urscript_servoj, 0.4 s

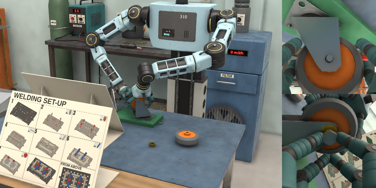R joints 27 62 -100 107 70 58 0, 360 -133 895, 76 65 5, 29 -41 87, 12, tips 18 -13 131, 19 15 131, -19 6 130, -19 -4 130. L joints 66 8 -88 67 -76 75 3, 397 -81 899, -43 -36 -83, 64 -77 0, 75, tips 19 46 131, 19 -46 131, -19 -53 130, -19 55 130. Torso joints 768. Base. Camera 1848 592 1495, -86 -39 -33, -42 91 1
servoj([0.4681, 1.0846, -1.7537, 1.8599, 1.2159, 1.0042, -0.0048]) # right
rq_move(228) # right
set_thumb([0.018, -0.013, 0.131]) # right
set_index([0.019, 0.015, 0.131]) # right
set_middle([-0.019, 0.006, 0.130]) # right
set_ring([-0.019, -0.004, 0.130]) # right
servoj([1.1579, 0.1414, -1.5407, 1.1760, -1.3314, 1.3161, 0.0480]) # left
rq_move(84) # left
set_thumb([0.019, 0.046, 0.131]) # left
set_index([0.019, -0.046, 0.131]) # left
set_middle([-0.019, -0.053, 0.130]) # left
set_ring([-0.019, 0.055, 0.130]) # left
set_torso([0.768])
set_base([0.000, 0.000, 0.0000])

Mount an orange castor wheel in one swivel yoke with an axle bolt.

servoj([0.4701, 1.0775, -1.7483, 1.8591, 1.2227, 0.9968, -0.0087]) # right
rq_move(255) # right
set_thumb([0.018, -0.006, 0.128]) # right
set_index([0.019, 0.001, 0.125]) # right
set_middle([-0.019, -0.005, 0.124]) # right
set_ring([-0.019, 0.007, 0.124]) # right
servoj([1.1583, 0.1423, -1.5401, 1.1771, -1.3307, 1.3166, 0.0483]) # left
set_middle([-0.019, -0.004, 0.123]) # left
set_ring([-0.019, 0.004, 0.123]) # left
